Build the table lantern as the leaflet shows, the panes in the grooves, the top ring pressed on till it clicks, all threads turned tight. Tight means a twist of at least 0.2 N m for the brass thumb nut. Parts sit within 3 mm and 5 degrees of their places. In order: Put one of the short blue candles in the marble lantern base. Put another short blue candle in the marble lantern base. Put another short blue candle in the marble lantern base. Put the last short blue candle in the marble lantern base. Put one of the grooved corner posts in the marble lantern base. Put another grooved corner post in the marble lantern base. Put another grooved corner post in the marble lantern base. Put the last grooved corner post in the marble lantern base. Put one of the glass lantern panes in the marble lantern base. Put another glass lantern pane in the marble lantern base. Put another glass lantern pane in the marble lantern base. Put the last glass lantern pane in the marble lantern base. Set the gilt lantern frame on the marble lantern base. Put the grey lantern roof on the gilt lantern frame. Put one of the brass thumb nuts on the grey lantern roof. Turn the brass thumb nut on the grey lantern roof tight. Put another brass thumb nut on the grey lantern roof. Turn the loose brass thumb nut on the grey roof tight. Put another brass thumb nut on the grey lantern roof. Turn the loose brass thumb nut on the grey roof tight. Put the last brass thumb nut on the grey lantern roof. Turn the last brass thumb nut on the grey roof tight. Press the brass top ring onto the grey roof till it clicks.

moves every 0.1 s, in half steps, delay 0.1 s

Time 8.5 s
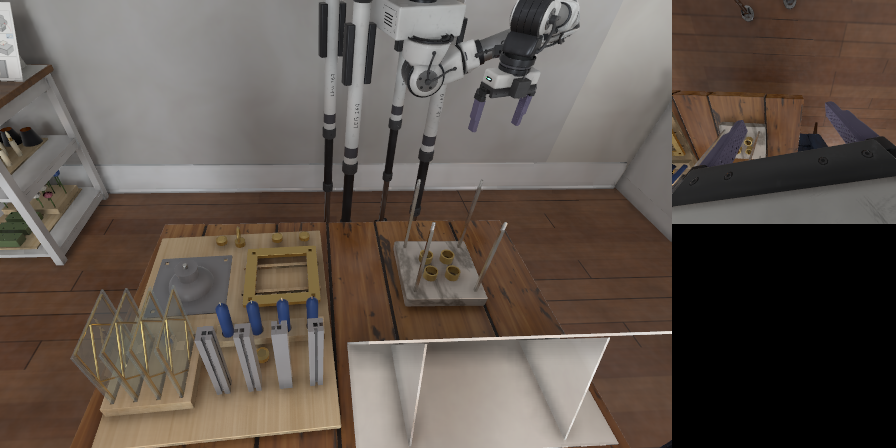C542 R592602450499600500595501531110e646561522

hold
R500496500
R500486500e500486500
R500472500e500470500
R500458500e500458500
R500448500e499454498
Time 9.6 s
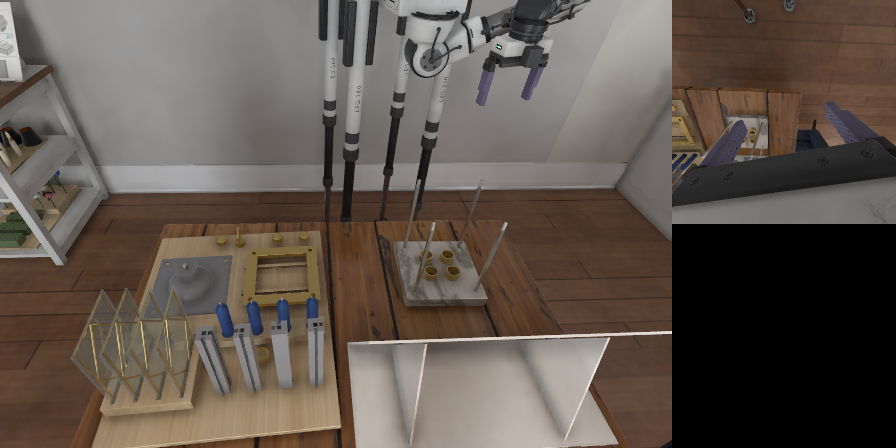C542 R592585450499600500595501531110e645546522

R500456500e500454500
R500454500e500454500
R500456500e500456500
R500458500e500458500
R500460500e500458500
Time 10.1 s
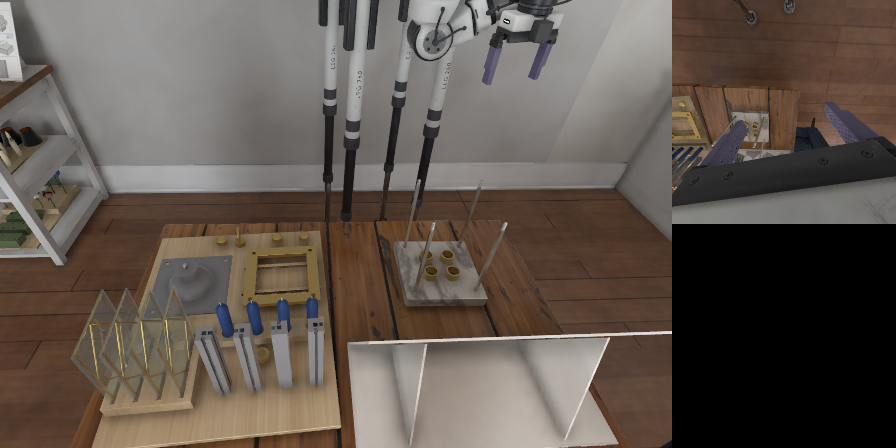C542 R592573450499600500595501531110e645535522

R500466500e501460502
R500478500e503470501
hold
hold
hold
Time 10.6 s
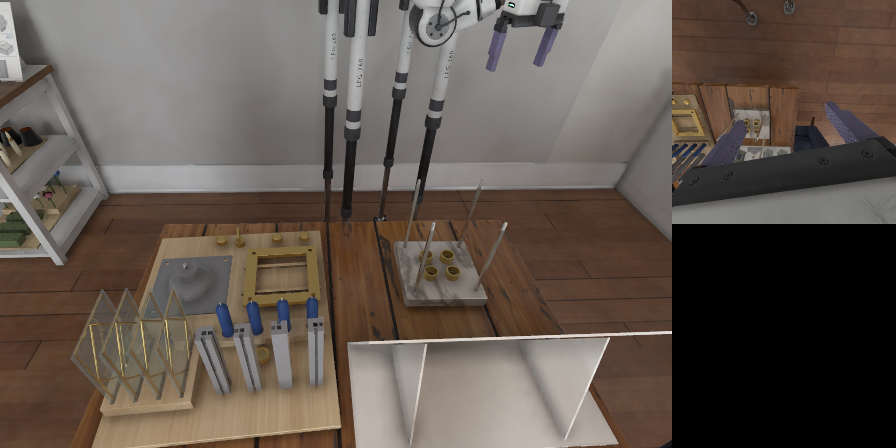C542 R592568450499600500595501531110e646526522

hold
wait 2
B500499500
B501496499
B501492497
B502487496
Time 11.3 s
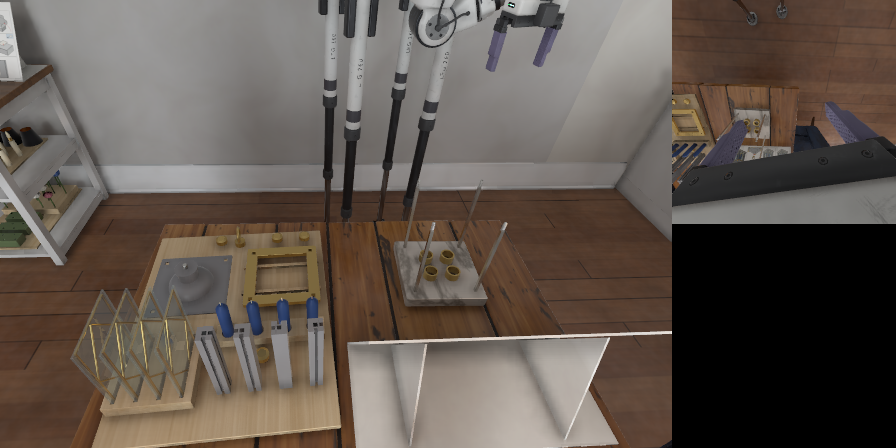C542 R592568450499600500595501531110e645527521

B502483495
B503480494
B504477493
B504473492
B505470491
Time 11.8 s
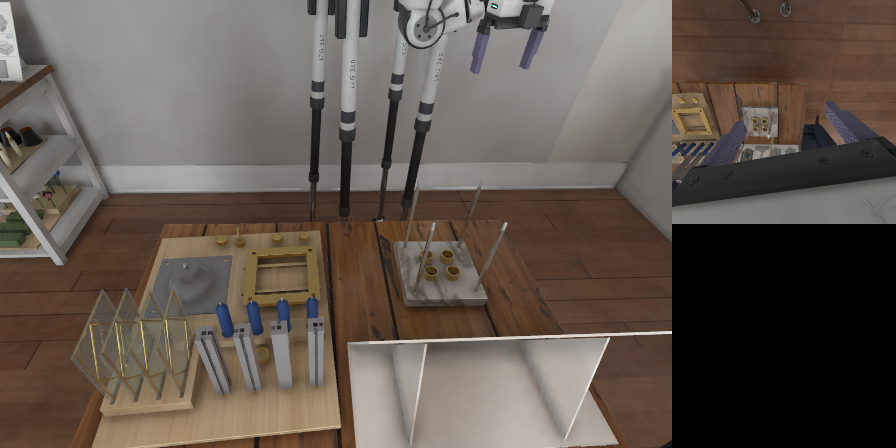C542 R582568445499600500596501530110e636527515

B505467490
B505464489
B505461489
B506459488
B507458488
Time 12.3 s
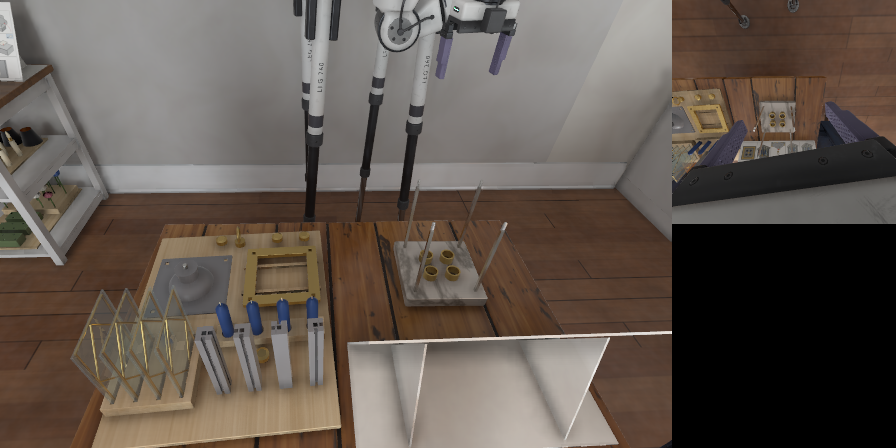C542 R561568436499600500597501526110e618527505

B507456487
B506454486
B506453486
B507453486
B507452486
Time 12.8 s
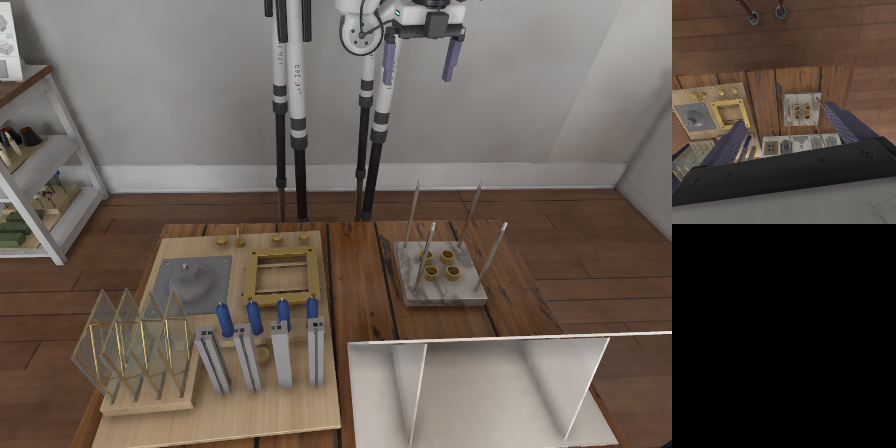C542 R534568425499600500598501522110e594527491

B507452485
B507452485
B507453486
B507454487
B506455487
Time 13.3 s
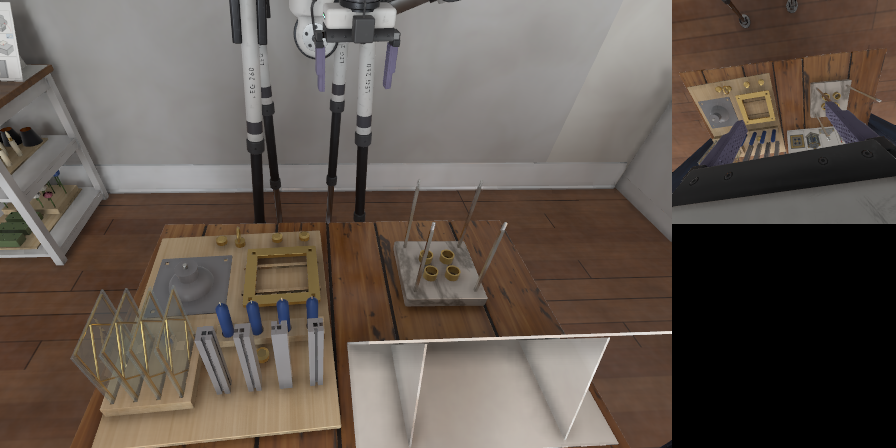C542 R504568415499600500599501517110e568527478

B506456487
B506458487
B506461488
B506463489
B505466490
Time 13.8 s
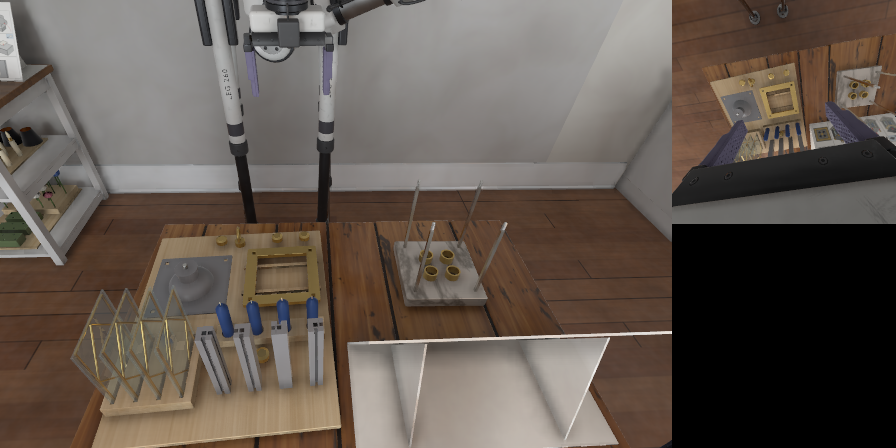C542 R477568407499600500599501512110e543527467

B505468491
B504472491
B504475492
B503479493
B503482495
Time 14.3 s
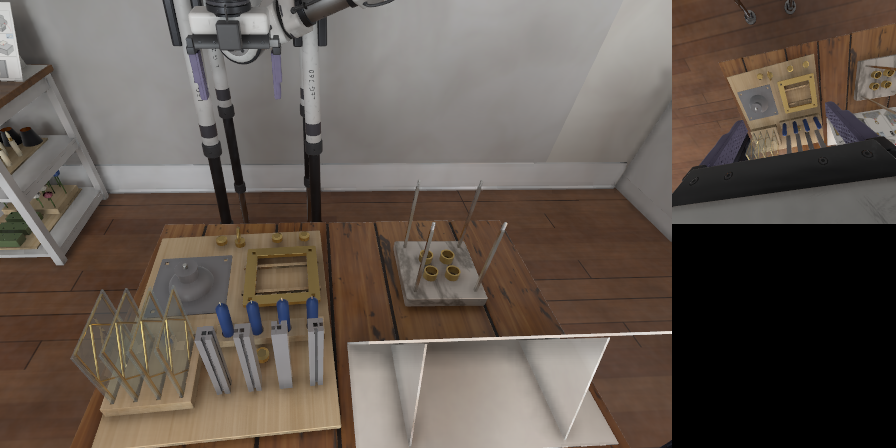C542 R457568403499600500600501509110e525527460

B502486496
B501489497
B501494498
hold
hold
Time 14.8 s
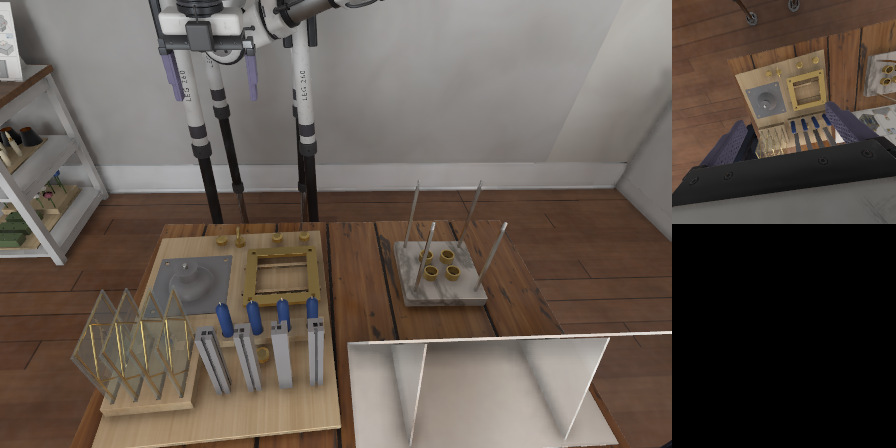C542 R448568401499600500600501508110e518527458

hold
hold
hold
hold
R501502497500498500460
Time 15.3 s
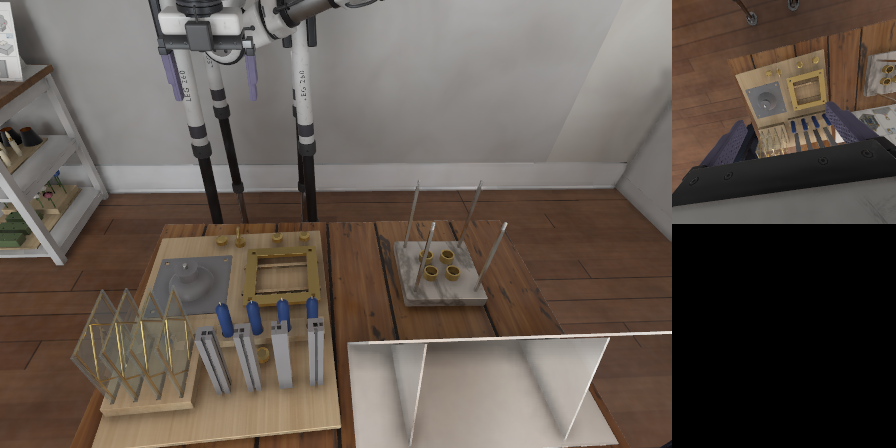C542 R449568401499600500600501508110e518527457

R500516481500488500460
R501532460500474500460
R503552432500456500460e492510456
R503568414500442500460e489526436
R503578402500434500460e485526429
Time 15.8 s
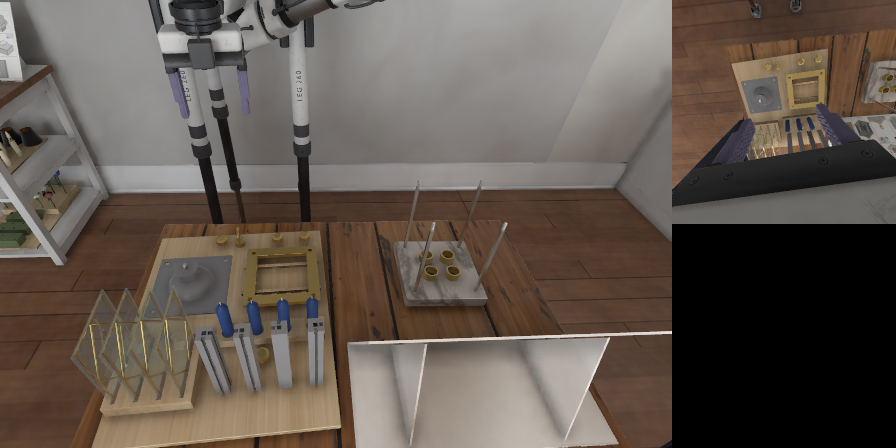C542 R449573393499600501597501525079e516527453

R504580399499432498470e483536426
R504580399499432498500e481546423
R503582397498432501500e478548426
R504582396497432499500
R504580399497432499500
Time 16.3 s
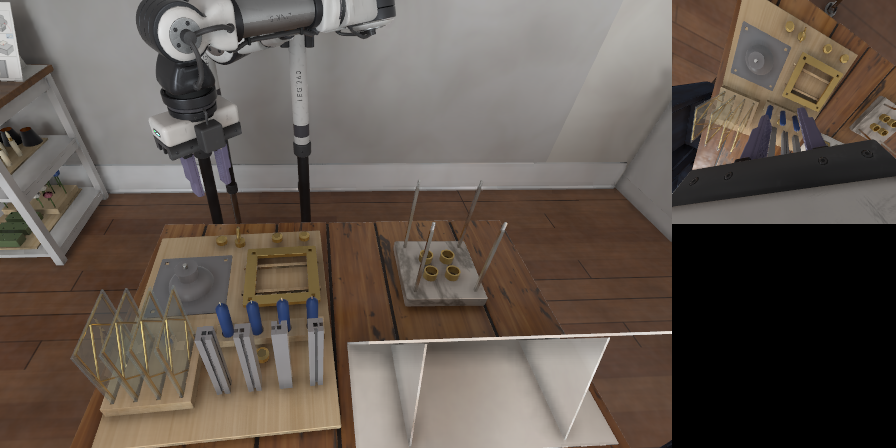C542 R450593368499600501567500574038e512537434

R503580405499434498500
R503580414499440498500
R503590440497460499500
R501596467498478501500
R500592488498492501500
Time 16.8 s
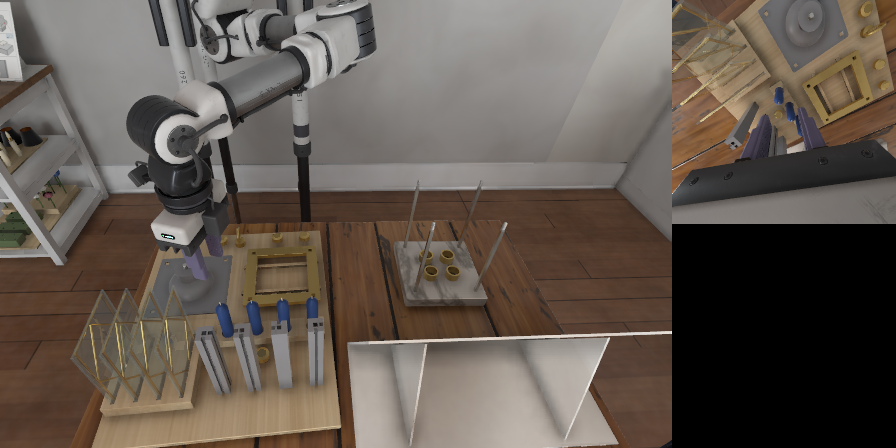C542 R450614346500600501522499598038e503546419

R500576496
R498546501
R498518501
R500502500
hold
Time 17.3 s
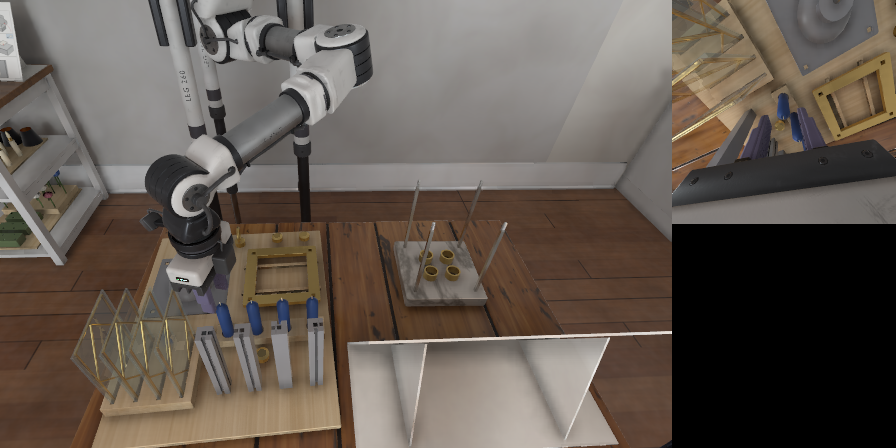C542 R450630345499600500518500598038e503554416

hold
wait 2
R505522497
R510544494499500498500
R509556495
R503548498
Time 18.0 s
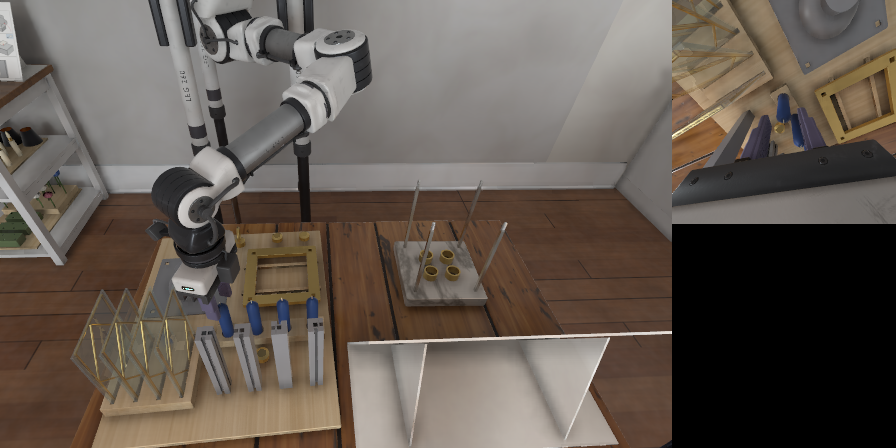C542 R451636344500600500519500598038e503556416

R501532502
R500512500
hold
R500500500500500500462
hold
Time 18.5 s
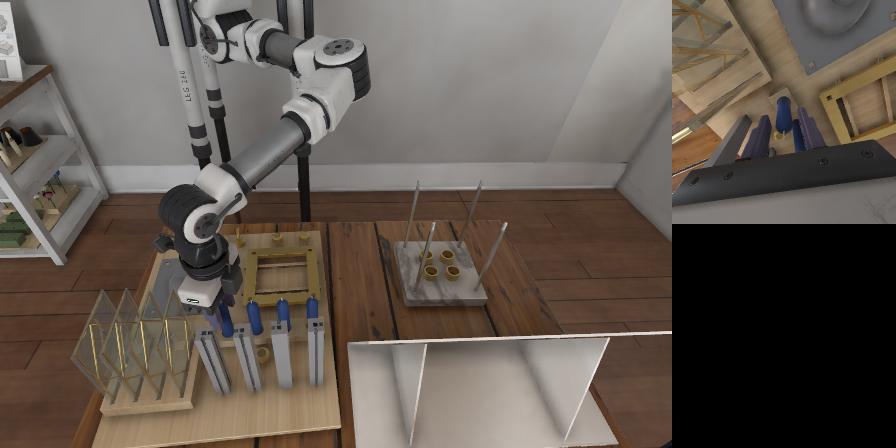C542 R452641344500600500518500598038e502560415

hold
hold
hold
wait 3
R500480500
R500456500
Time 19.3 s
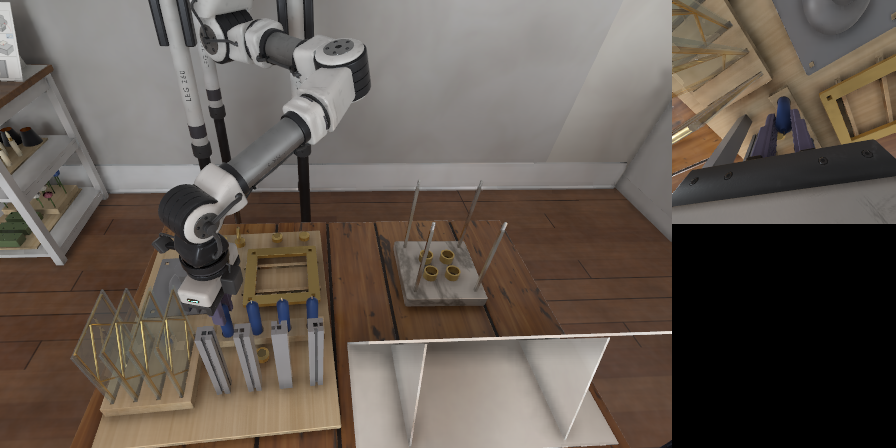C542 R452641344500600500519500598020e502560415

R500430500
R503414501
R510394505
R518386510
R527404514
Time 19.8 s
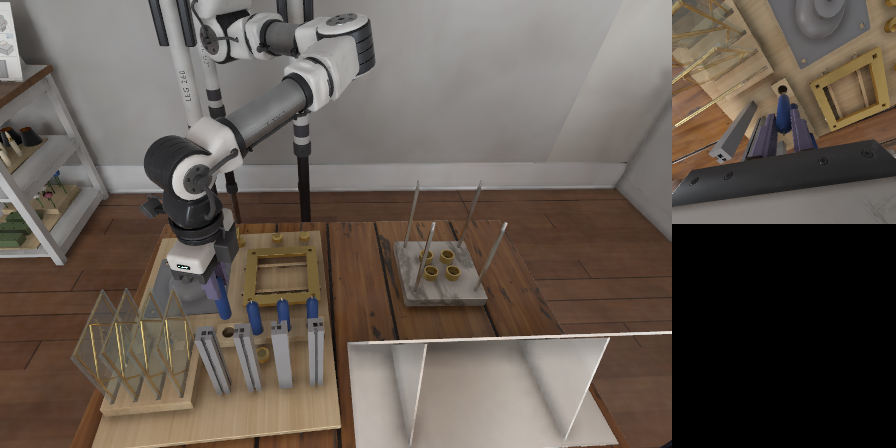C542 R453620344500600499518501598020e503550418

R537434517
R556468527
R578488539
R601506550
R615514558
